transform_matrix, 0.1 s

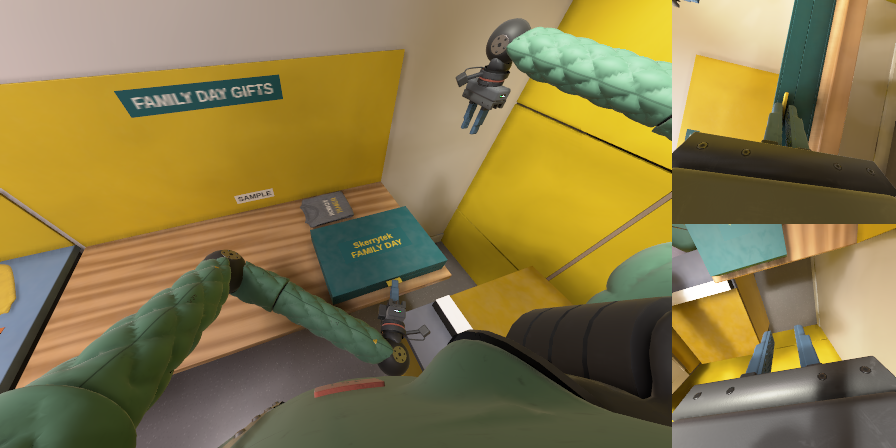R 665 -644 400, 0 0 -100, 100 1 0, 30. L 396 -315 46, 87 -49 0, 0 0 -100, 7. Base. Head -18 48. Camera 135 -33 724, 63 -20 -75, -31 -95 0
right matrix: -0.006 1.000 -0.004 0.665 1.000 0.006 0.002 -0.644 0.002 -0.003 -1.000 0.400; gripper: 0.030
left matrix: -0.488 0.003 0.873 0.396 -0.873 0.000 -0.488 -0.315 -0.001 -1.000 0.003 0.046; gripper: 0.007
base: 0.000 0.000 0.000
head: -0.313 0.836

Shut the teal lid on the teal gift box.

right matrix: -0.006 1.000 -0.004 0.665 1.000 0.007 0.002 -0.644 0.002 -0.004 -1.000 0.400
left matrix: -0.488 0.002 0.873 0.395 -0.873 0.001 -0.488 -0.315 -0.002 -1.000 0.001 0.045; gripper: 0.015
